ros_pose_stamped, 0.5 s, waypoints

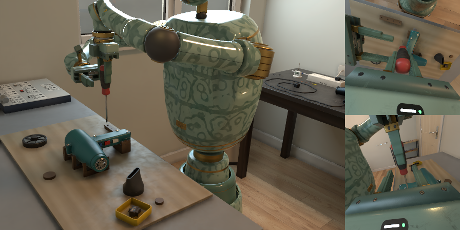R 407 -146 236, 1 100 -7, 100 -1 1, 52. L 409 -102 261, 0 0 -100, -3 100 0, 29. Base. Camera 913 911 586, -57 -73 -37, -80 60 4
right_pose: {position: {x: 0.4073, y: -0.1462, z: 0.2360}, orientation: {x: -0.518, y: -0.519, z: -0.486, w: 0.476}}
right_gripper: {position: 0.0521}
left_pose: {position: {x: 0.4085, y: -0.1025, z: 0.2614}, orientation: {x: -0.014, y: 1.000, z: 0.001, w: 0.002}}
left_gripper: {position: 0.0288}
base: {forward: 0.0000, left: 0.0000, turn_left: 0.000}

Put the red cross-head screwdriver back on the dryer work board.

right_pose: {position: {x: 0.4025, y: -0.1426, z: 0.2420}, orientation: {x: -0.515, y: -0.517, z: -0.487, w: 0.480}}
left_pose: {position: {x: 0.4079, y: -0.1025, z: 0.2624}, orientation: {x: -0.014, y: 1.000, z: 0.000, w: 0.002}}
left_gripper: {position: 0.0012}
base: {forward: -0.0001, left: 0.0001, turn_left: 0.000}
